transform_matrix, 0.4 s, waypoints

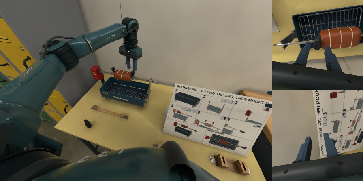R 429 -321 361, 75 14 -65, -63 -13 -76, 30. L 585 205 287, 0 -1 -100, 34 94 -1, 35. Base. Head 18 44. Camera 108 24 594, 68 22 -69, 31 -95 0
right matrix: 0.192 -0.633 0.750 0.429 -0.981 -0.126 0.144 -0.321 0.003 -0.764 -0.646 0.361; gripper: 0.030
left matrix: -0.939 0.345 -0.001 0.585 0.345 0.939 -0.014 0.205 -0.004 -0.013 -1.000 0.287; gripper: 0.035
base: 0.000 0.000 0.000
head: 0.313 0.768

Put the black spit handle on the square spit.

right matrix: 0.192 -0.633 0.750 0.429 -0.981 -0.127 0.144 -0.320 0.004 -0.763 -0.646 0.361
left matrix: -0.998 -0.058 -0.004 0.520 -0.054 0.963 -0.263 0.260 0.019 -0.262 -0.965 0.266; gripper: 0.038
head: 0.312 0.767
